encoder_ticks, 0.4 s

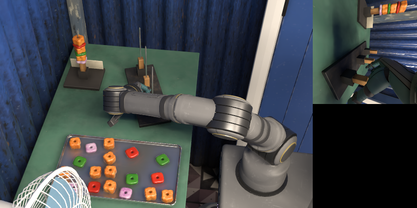R joints -50 37 -64 99 -22 74 52, 401 -138 848, -62 -26 -74, 35 -94 3, 59, tips 12 -9 104, 13 87 104, 6 37 62. Torso joints 369. Base. Camera 260 753 1814, 10 -67 -74, -99 -14 0
1479,2473,1320,3178,1800,2885,2639,59,12,-9,104,13,87,104,6,37,62,369,0,0,2048

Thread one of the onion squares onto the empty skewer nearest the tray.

1509,2497,1342,3087,1823,2936,2621,47,13,-2,103,13,75,97,6,37,62,369,0,0,2048
